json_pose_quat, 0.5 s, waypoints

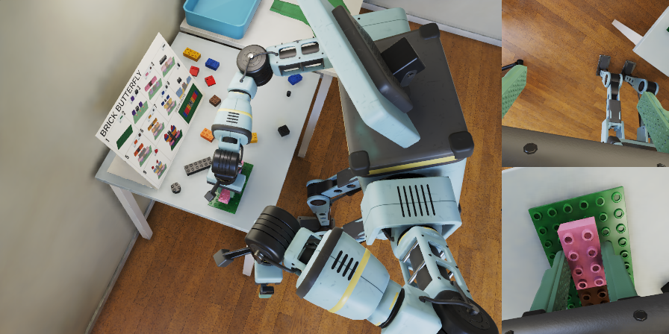R 462 26 785, -1 0 -100, 94 -35 -1, 30. L 385 355 1176, 0 0 -100, 0 -100 0, 110. Base. Camera 458 552 2023, -6 -45 -89, -100 2 5
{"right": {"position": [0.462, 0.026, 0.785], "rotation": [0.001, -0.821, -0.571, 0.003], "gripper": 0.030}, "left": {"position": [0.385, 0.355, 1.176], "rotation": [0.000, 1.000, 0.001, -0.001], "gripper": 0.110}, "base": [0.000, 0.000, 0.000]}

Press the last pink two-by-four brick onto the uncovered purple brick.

{"right": {"position": [0.462, 0.026, 0.783], "gripper": 0.049}, "left": {"position": [0.386, 0.355, 1.176]}}
